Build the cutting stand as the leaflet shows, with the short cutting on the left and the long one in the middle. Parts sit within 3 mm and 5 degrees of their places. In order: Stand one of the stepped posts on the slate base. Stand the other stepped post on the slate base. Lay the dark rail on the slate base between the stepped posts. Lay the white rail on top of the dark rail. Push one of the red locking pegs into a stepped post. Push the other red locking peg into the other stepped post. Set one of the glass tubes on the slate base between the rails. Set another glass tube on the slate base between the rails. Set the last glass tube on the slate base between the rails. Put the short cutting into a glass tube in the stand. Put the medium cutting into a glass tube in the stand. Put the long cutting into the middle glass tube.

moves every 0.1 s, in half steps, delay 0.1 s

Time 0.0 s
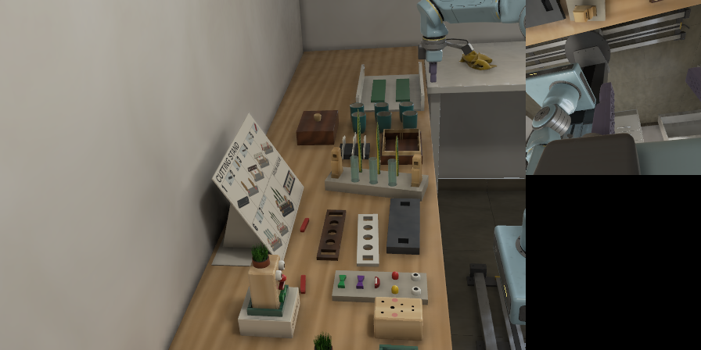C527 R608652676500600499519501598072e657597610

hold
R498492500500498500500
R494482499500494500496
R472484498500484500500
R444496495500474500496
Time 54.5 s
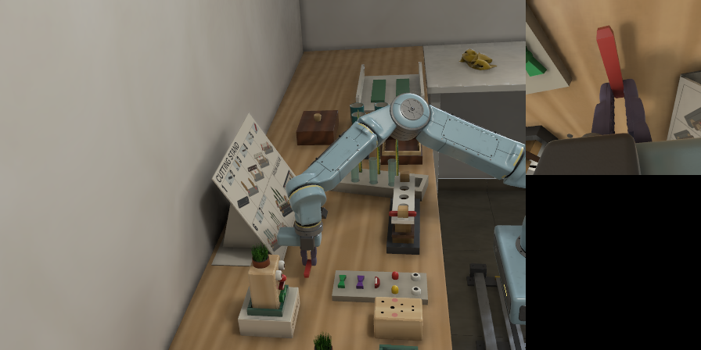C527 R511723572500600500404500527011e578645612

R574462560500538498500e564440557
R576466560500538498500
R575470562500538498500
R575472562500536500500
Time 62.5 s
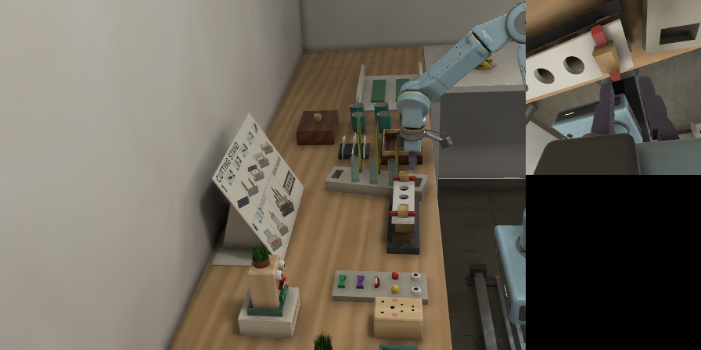C527 R584698638497600502541500591030e650600618

R470482560505538507503
R470494562505538505500
R470500562505538507504
R470512560505538507500
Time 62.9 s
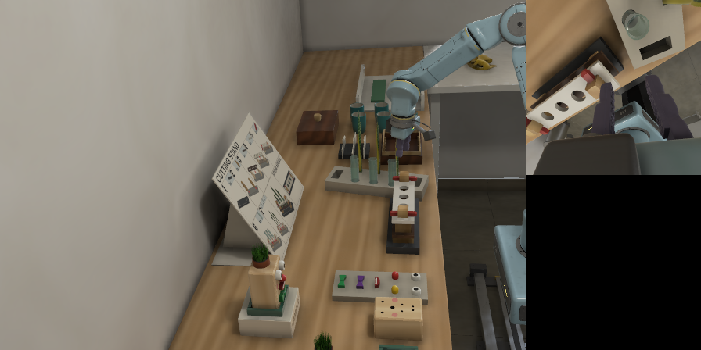C527 R577695651493600507566499575037e646602623

R475522555505536507500
R482528538503528505500
R491526519501518504500
R497516506502510502500
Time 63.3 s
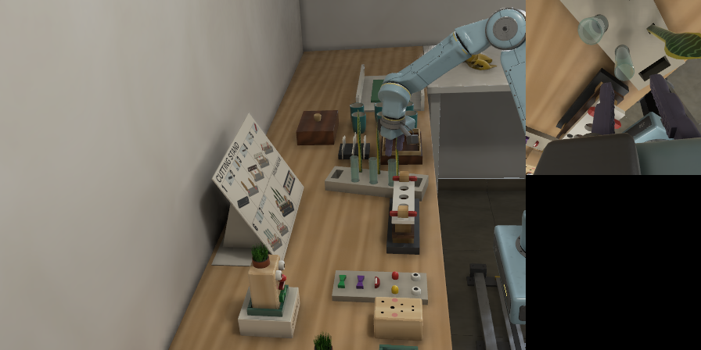C527 R573701660492599510580501560037e641606628

hold
hold
hold
R498514498
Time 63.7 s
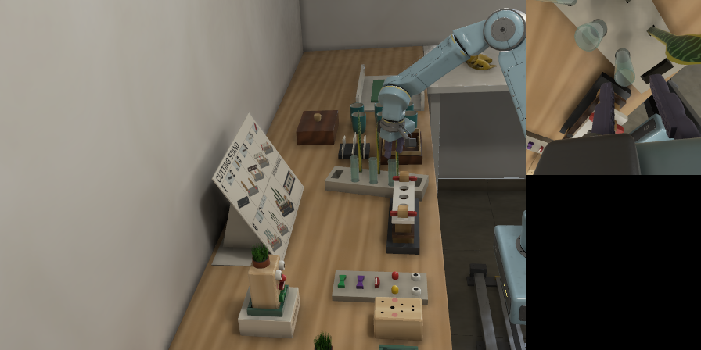C527 R573701660491599511581500559037e641606628

R498528498
R500538500
R502540500e490516523
R502532500
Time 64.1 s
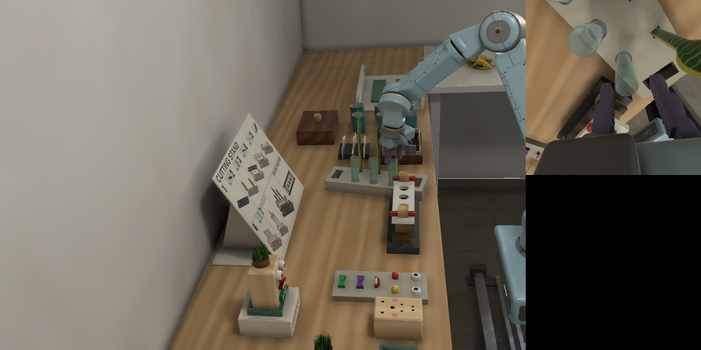C527 R573709659492599511581500559037e639608631

R502520502
R502508502
hold
hold
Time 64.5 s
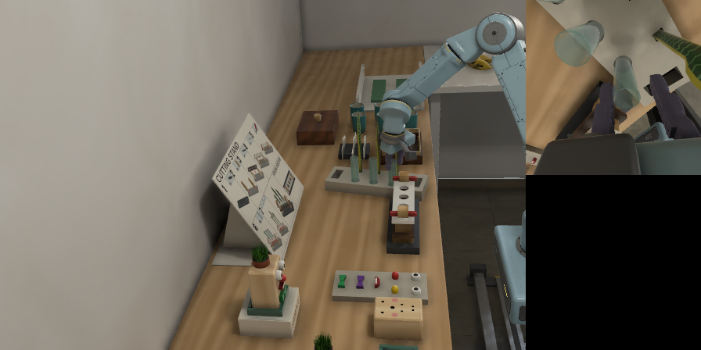C527 R573711660491599511581500559037e638609633

R500500500500500500479
hold
hold
hold
hold
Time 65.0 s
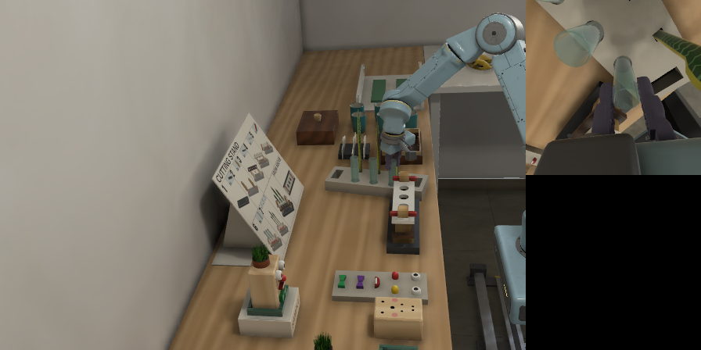C527 R573711660492599511581500559024e638609633

hold
hold
R498500500500500500490
hold
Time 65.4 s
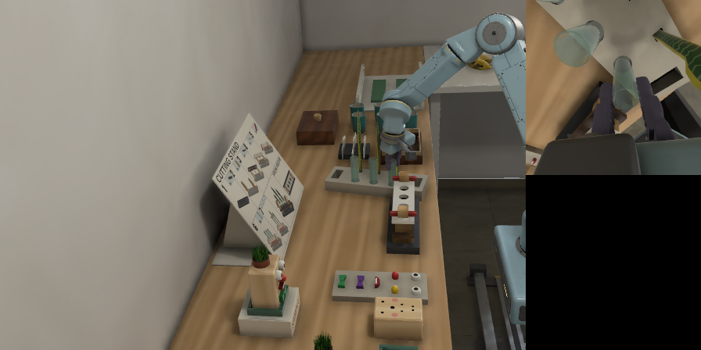C527 R573711660492599511581500559023e638609633

hold
hold
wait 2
R500486498
R502468498
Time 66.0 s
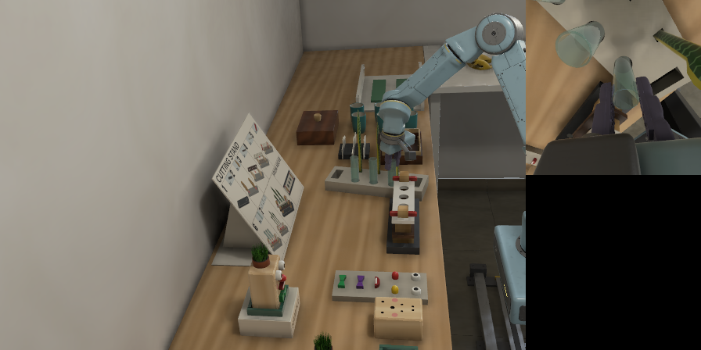C527 R573710660492599511581500559023e638609632

R502448500500502500500
R500432498500508500500
R500414488500518500500
R498406473500528500500
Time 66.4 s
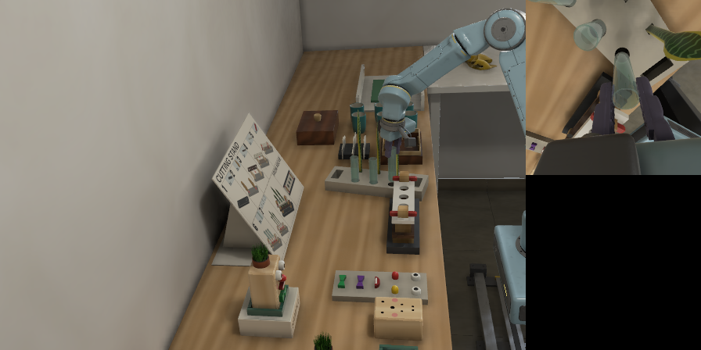C527 R573696659492599512585500553023e642604624

R496408451500534500500
R495422428498536500500
R494442410498536500500e510476433
R493462402500536500500e510482439
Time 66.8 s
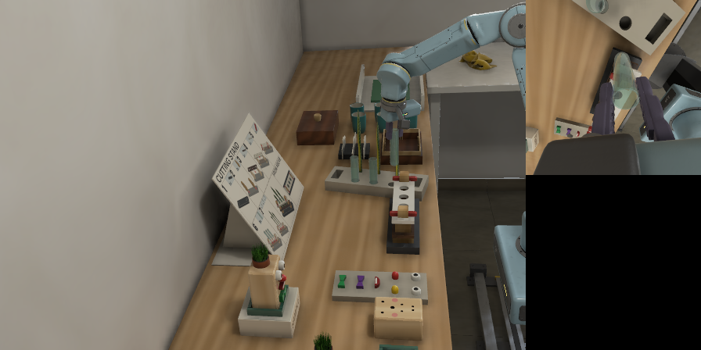C527 R572679644496599513596500529023e645597608

R492478394500536500500
R491490389498534500500
R491500389498534500500
R493508392498536500500
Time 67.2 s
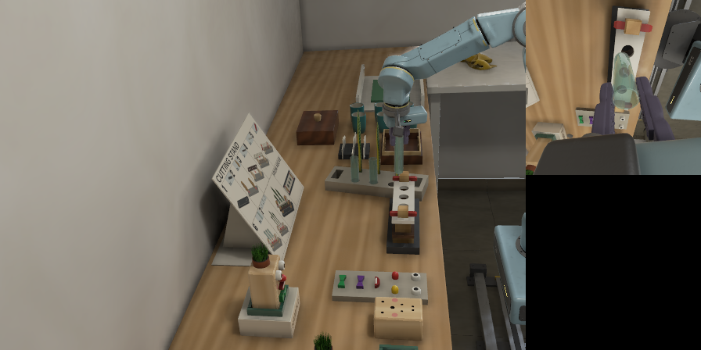C527 R570676621500599514600500502023e645595597

R493524402500534500500
R493538418500530500500
R496542449498522500500
R499534480498512502500
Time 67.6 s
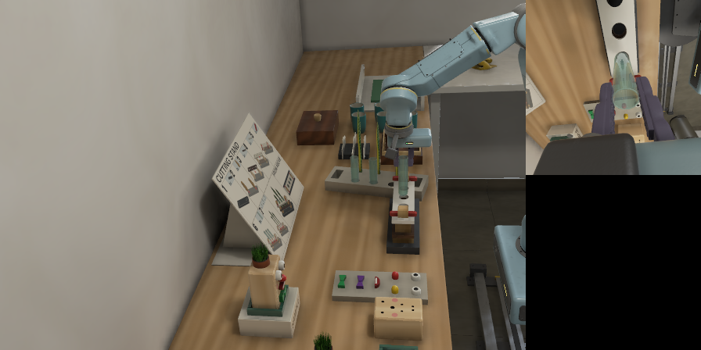C527 R569683603503599514598500480023e641595595

R500520498
R500508500500502500500
hold
hold
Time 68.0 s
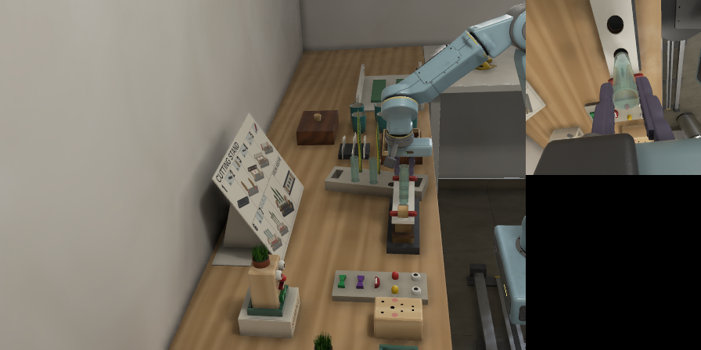C527 R569685603503599513597500478023e640596596

R498504502
R496512501502498498500
R498520502
R500524500
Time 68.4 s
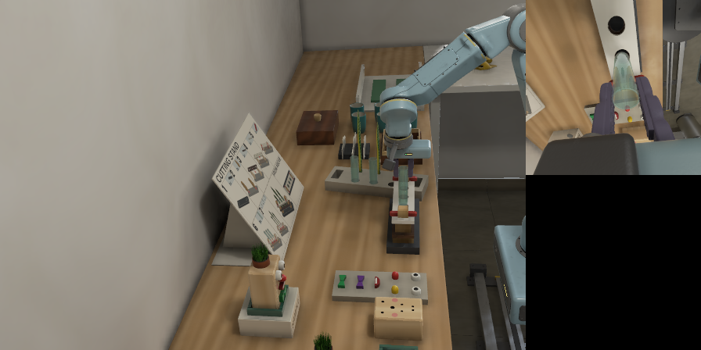C527 R569688603503599514598500479023e638596598

R500530500e485506520
R500536502
R500538502
R500538500
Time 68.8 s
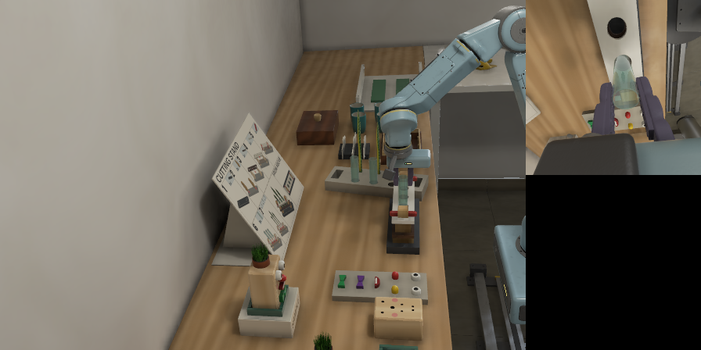C527 R569695603503599514598500478023e634598602

R500540500
R500546502
R500546502
R500544502
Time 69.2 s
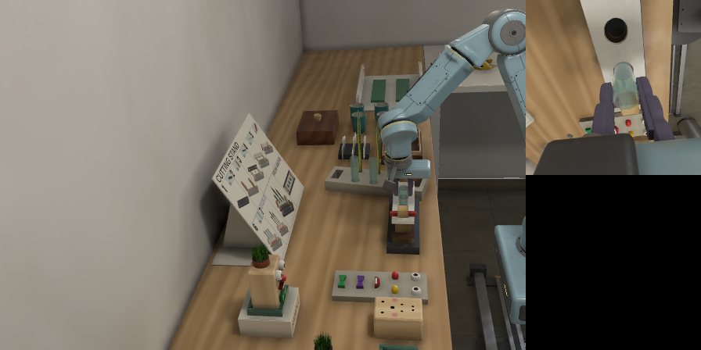C527 R569703603504599514598499478023e630600604

R500538502
R500530502
hold
hold
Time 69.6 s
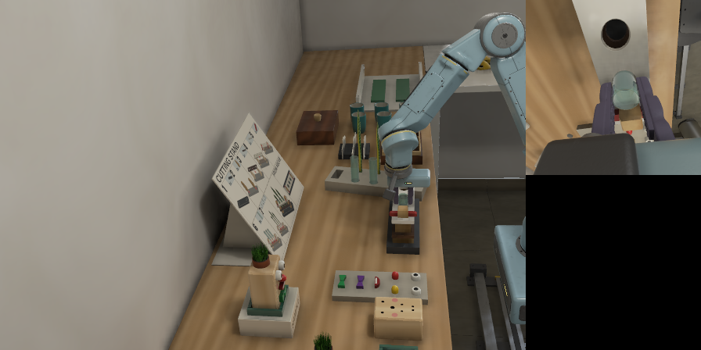C527 R569707603504599514598500478023e627601606

R500506502
R498502502500500500510
hold
R500500500
hold
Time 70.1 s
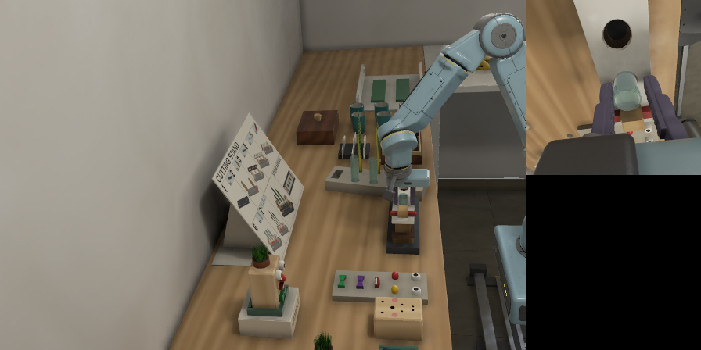C527 R569707603504599514598499478034e627601606

hold
hold
R498498500
R496492501
R498472500
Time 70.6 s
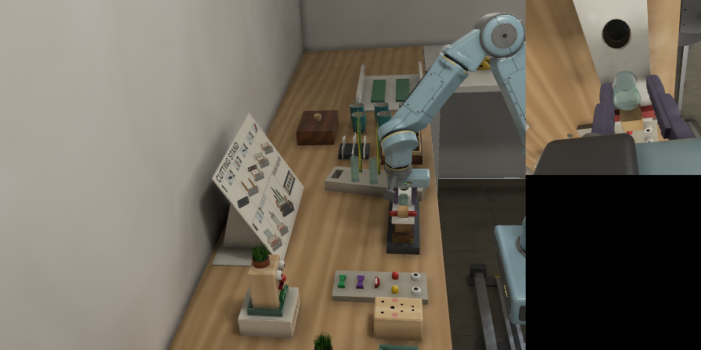C527 R569707603504599514598500478034e627601605

R499452504e528488492
R492444523500502500500e529490496
R484448548500506500500e520496503
R476460573500508500500
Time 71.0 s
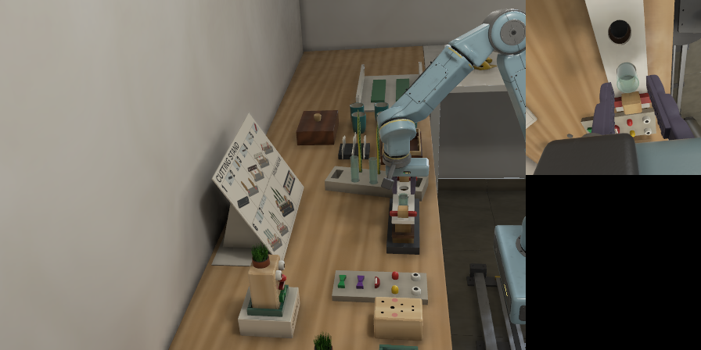C527 R567695608504599514597500476034e633599604

R472478591500506500500
R468492602500506500500
R470496603500508500503
R470500603500508500500e475528557
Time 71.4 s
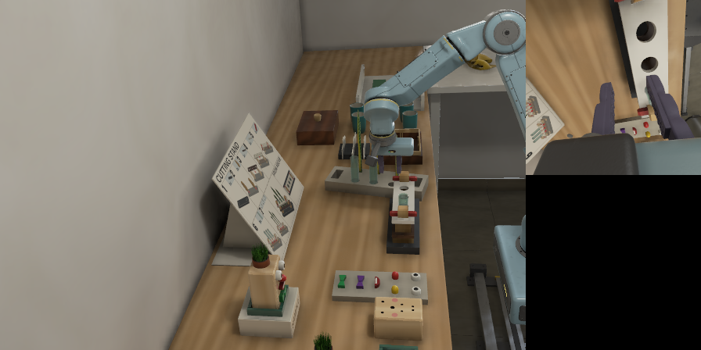C527 R560692629505599514596499471037e630603613

R468504604500508500500e475534559
R468508602502508500500e473536557
R469508598502508500500
R468510600500508500500
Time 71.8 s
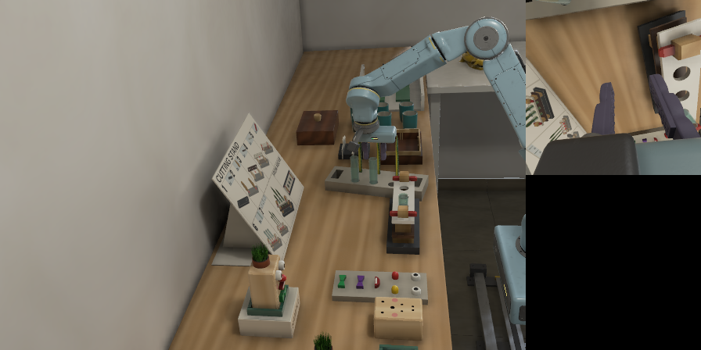C527 R553693651506599513594499466037e624611626

R470514601500506500500
R471520593502506502500
R475526583502506502500
R483530554500504500500
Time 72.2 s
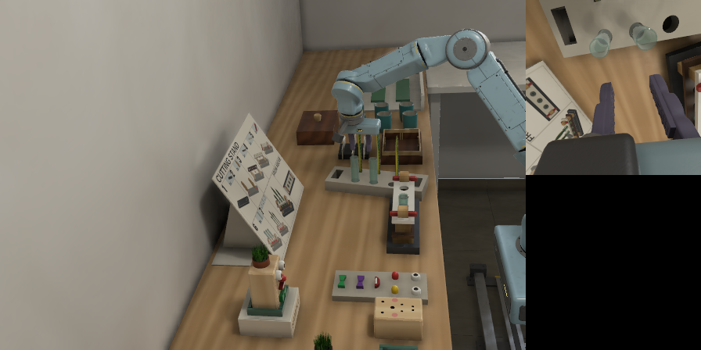C527 R548697669506599513592499461037e616621636

R492526527500504500500
R497514508
hold
hold
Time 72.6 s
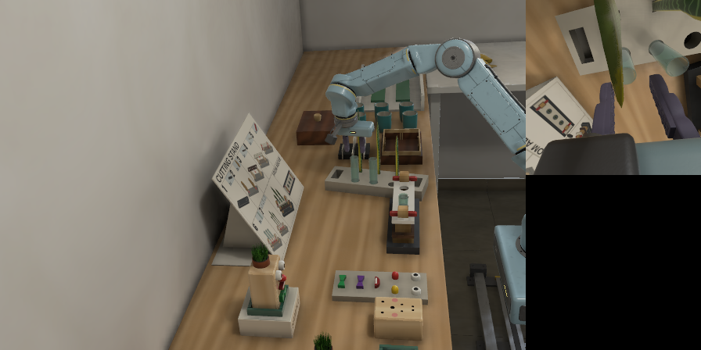C527 R546701675506599513591499460037e614624638

hold
R500514500e503506509
R502528498
R502540500
